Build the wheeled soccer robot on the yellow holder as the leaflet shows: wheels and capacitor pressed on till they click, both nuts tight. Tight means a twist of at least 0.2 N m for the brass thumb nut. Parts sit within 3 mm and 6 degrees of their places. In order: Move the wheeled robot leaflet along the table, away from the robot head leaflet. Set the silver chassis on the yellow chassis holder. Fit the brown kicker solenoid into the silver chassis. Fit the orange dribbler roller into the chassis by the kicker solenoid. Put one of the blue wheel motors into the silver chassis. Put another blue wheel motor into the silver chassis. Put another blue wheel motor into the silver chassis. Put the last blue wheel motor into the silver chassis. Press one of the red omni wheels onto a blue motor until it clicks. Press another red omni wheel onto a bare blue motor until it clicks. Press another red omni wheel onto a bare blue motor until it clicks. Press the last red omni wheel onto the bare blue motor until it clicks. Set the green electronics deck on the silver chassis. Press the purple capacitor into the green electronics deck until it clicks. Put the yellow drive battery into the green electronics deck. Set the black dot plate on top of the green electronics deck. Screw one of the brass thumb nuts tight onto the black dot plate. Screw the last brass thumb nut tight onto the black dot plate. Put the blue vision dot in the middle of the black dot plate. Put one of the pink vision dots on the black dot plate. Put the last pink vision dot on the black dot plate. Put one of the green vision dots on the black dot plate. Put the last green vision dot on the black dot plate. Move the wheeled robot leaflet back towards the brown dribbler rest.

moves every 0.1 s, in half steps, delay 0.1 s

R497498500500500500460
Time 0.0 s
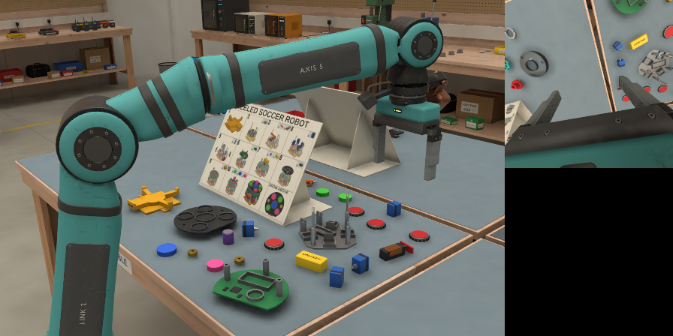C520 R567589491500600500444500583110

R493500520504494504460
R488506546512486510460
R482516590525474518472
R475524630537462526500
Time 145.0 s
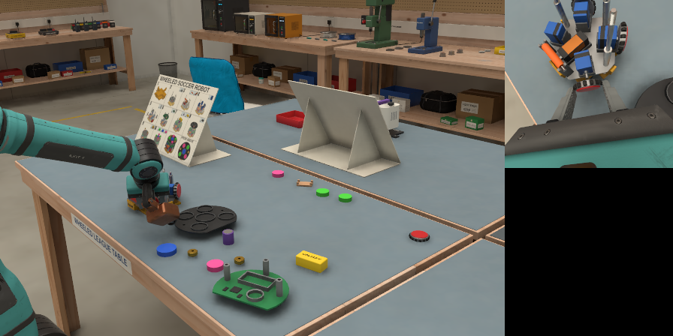C520 R422656614491580559599500514049

hold
hold
hold
R500498497
hold
R500498497
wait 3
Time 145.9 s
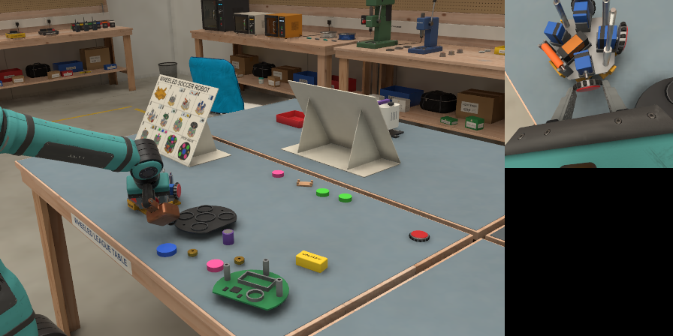C520 R423656614491580559599500514049

R499498499
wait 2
R500498500
R499498501
R498498507
R498498510501500499500
R497498511
R495498513
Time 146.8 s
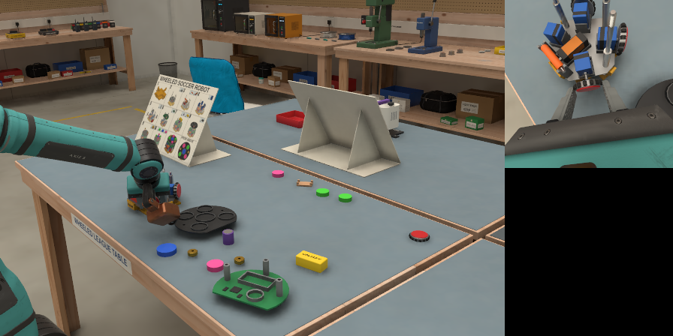C520 R423656615491580559599500514049

R494498514
R495498515
R497498514
R497498514
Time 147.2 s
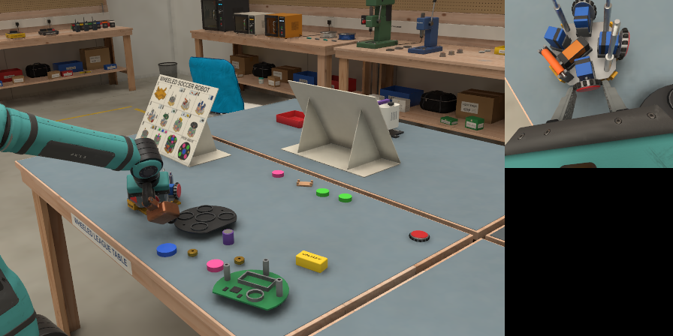C520 R422656617492580560599500514049

hold
hold
hold
R498498504
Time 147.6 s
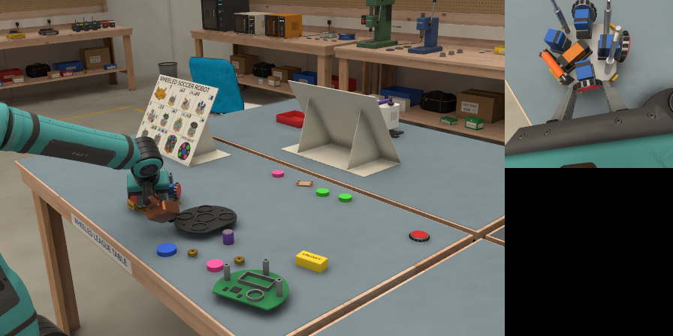C520 R422656618492580559599500514049

R499498499
R499498496
hold
R499498496
R499498496
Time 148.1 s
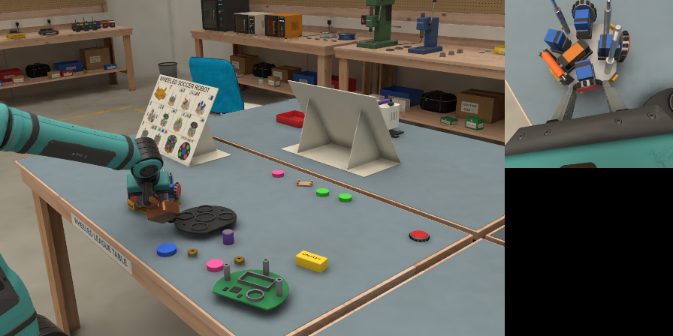C520 R422656618492580560599500514049

hold
hold
R497498497500500500511
hold
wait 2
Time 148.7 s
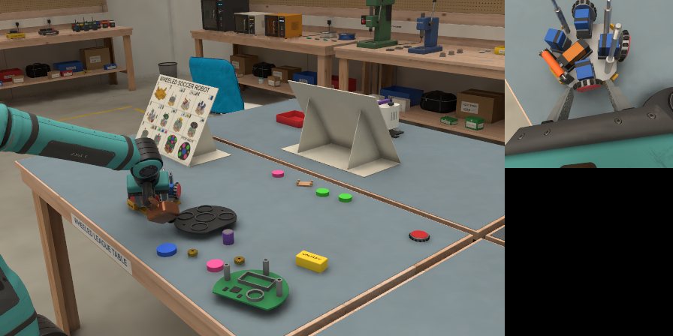C520 R422656618492579560599500514060

R502494496
R502476482499500499500
R513456467499496496500
R550446457498486483500
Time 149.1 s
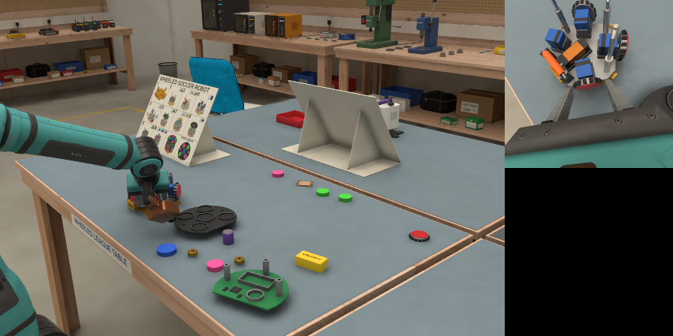C520 R422654617492580560599500514060

R593450456496474471500
R632468458493464463500
R655484459492460459500
R665496458491458457500
